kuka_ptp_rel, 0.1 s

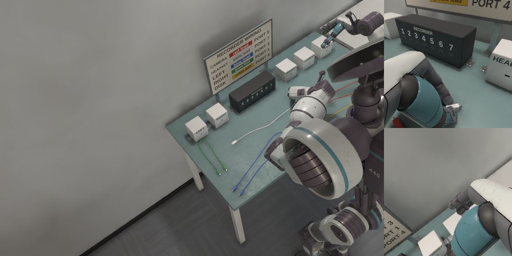R joints 12 39 19 118 45 -74 69, 630 -458 329, 44 60 -67, 70 -70 -16, 119, tips 21 -14 152, 30 130 154, 6 130 155. L joints 43 -9 -72 71 -19 -88 133, 626 -292 21, 41 -31 -86, -62 -79 -1, 0, tips 23 -43 153, 24 -69 155, 9 -56 79. Torso joints 553. Base. Camera -343 649 1560, 59 -18 -79, -51 -84 -19

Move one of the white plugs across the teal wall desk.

L: SET_index({index_x -0.1, index_y -0.9, index_z 0.0})
